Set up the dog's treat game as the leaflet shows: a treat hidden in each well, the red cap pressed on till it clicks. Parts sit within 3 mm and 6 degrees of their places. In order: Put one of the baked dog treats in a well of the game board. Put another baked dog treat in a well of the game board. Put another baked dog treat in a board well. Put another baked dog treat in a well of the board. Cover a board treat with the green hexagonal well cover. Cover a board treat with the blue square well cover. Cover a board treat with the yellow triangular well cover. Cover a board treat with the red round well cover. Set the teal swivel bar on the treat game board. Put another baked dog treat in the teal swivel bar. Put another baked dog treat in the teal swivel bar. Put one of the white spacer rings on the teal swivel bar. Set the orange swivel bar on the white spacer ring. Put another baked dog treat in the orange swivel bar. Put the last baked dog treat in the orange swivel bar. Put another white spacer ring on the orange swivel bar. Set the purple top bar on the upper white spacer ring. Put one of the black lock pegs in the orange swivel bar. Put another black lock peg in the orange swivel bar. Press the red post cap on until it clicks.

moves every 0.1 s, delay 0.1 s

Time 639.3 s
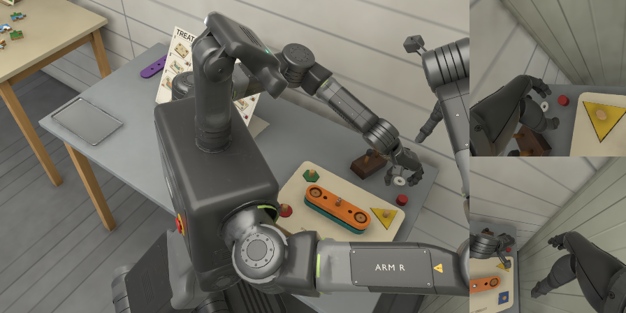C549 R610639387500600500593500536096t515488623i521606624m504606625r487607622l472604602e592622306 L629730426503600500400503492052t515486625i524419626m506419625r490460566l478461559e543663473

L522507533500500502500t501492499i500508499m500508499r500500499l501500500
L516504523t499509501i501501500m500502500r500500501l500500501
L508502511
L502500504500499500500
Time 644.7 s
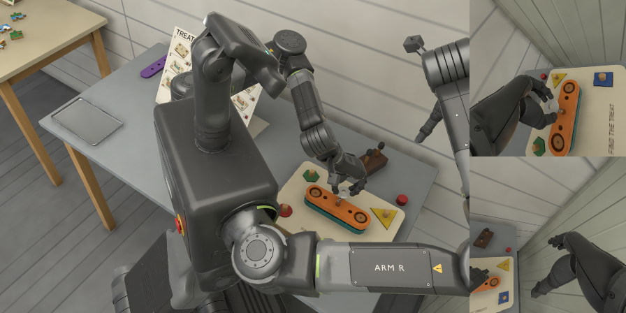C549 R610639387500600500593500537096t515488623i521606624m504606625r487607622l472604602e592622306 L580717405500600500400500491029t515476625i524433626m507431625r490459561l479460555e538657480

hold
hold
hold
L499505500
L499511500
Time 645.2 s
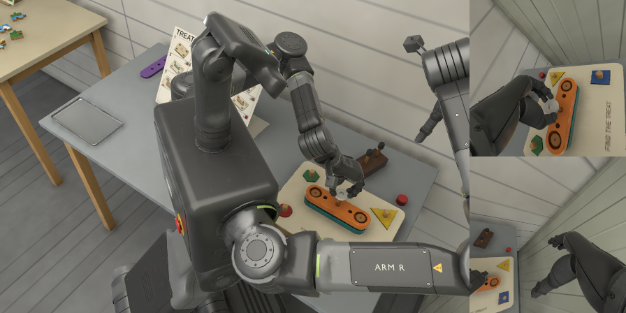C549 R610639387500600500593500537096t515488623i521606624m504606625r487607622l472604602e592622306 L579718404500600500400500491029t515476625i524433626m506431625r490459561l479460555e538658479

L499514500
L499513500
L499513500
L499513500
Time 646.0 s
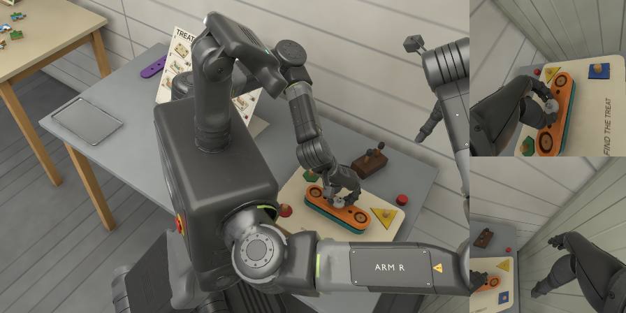C549 R610639387500600500593500537096t515488623i521606624m504606625r487607622l472604602e592622306 L579728404500600500400500491029t515476625i524433626m507431625r490459561l479460555e538664479

L499499500
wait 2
Lt500497500i499501500m500501500
Lt500499500i500500501m500501500
Lt500501500i500499500m500499500
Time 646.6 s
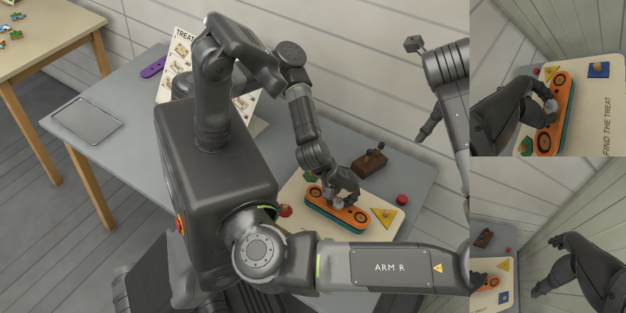C549 R610639387500600500593500537096t515488623i521606624m504606625r487607622l472604602e592622306 L579729404500600500400500491029t515476625i524432626m507431625r490459561l479460555e538664478

Lt500502500i500498500m500498500
Lt500502500i500498499m500497500
Lt500503500i500497500m500497500
Lt500505500i500492500m500494500r500500502l500500502
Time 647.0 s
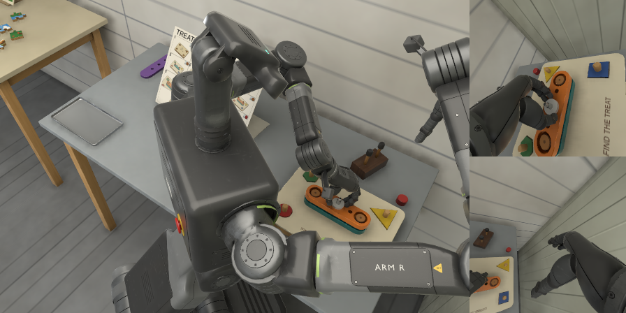C549 R610639387500600500593500537096t515488623i521606624m504606625r487607622l472604602e592622306 L579729404500600500400500491033t515478625i524430626m507429625r490459561l479460555e538664478

Li500494500m500496500l500501502
Lr500501503l500501503
Lr500500502
Lr500500502l500500502
Lr500500502
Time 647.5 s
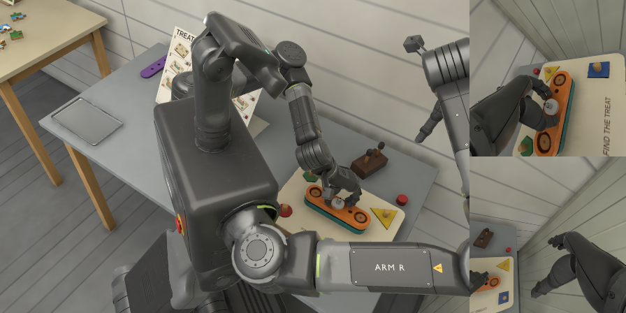C549 R610639387500600500593500537096t515488623i521606624m504606625r487607622l472604602e592622306 L579729404500600500400500491043t515482625i524424626m507424625r490460565l478461559e538664478

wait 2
L499486500
L499472501t500501500i499499500m500499500
L498458507t500507500i499493500m500493500e496473509
L496453516t500512500i500488500m500488500e488468517
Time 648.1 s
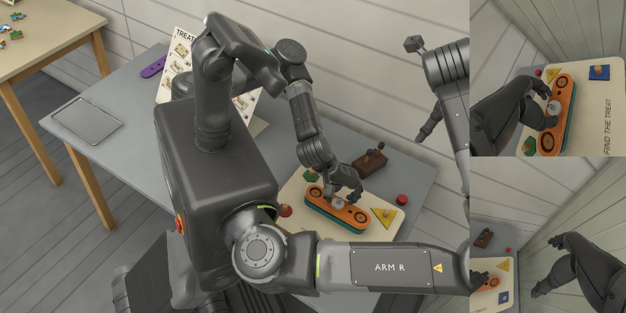C549 R610639387500600500593500537096t515488623i521606624m504606625r487607622l472604602e592622306 L579724404500600500400500491044t515483625i524424626m507424625r490460566l478461559e538662479

L494454530e475468527
L492460541t500506499i500495499e463473534
L491466549e453478537
L490469552500501500500e445482537
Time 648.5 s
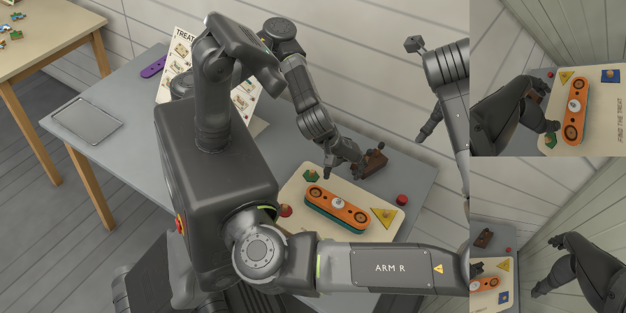C549 R610639387500600500593500537096t515488623i521606624m504606625r487607622l472604602e592622306 L577707415500600500400500491066t515494625i524413626m507413625r490460566l478461559e529650489

L490471553
L490472553
L490474552
L491473552
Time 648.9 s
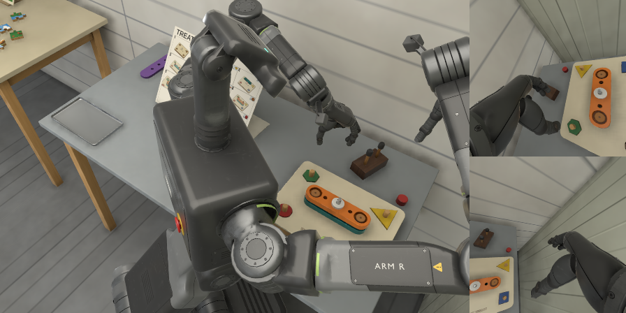C549 R610639388500600500593500537096t515488623i521606624m504606625r487607622l472604602e592622306 L573695436500600500400500492067t515494624i524413625m507412625r490460566l478461559e506644502

L491473553
L490472553
L490472553
L490472552
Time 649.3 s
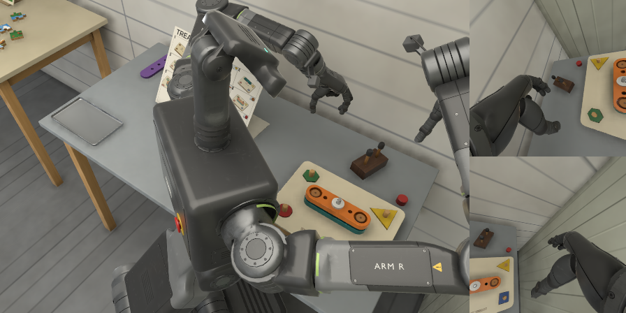C549 R610639388500600500593500537096t515488623i521606624m504606625r487607622l472604602e592622306 L569685457500600500400500492067t515494624i524413625m507412625r490460566l478461559e484644507

L491472552
L491472552
L491474549
L492475547
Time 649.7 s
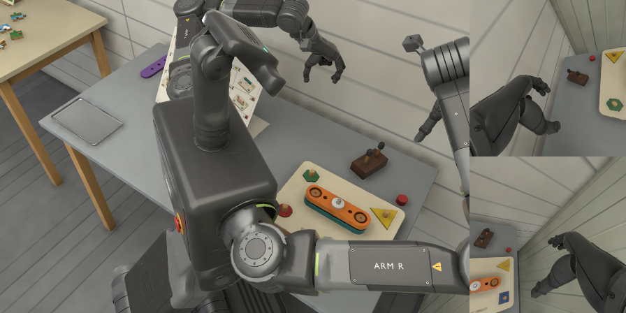C549 R610639388500600500593500537096t515488623i521606624m504606625r487607622l472604602e592622306 L565674479500600500400500492067t515494624i524413625m507412625r490460566l478461559e470645507

L494480536
L495486525
L497492512
L499496504
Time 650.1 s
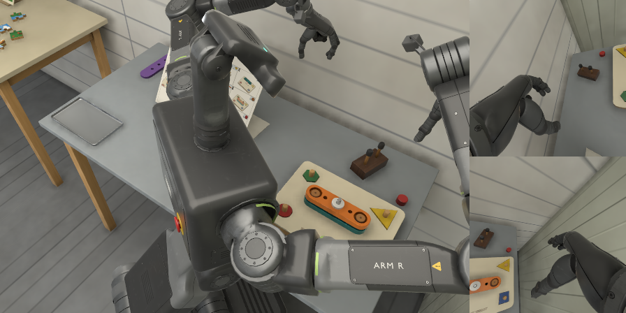C549 R610639388500600500593500537096t515488623i521606624m504606625r487607622l472604602e592622306 L562666494500600500400500492067t515494624i524413625m507412625r490460566l478461559e466645506

hold
hold
hold
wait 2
L500499497
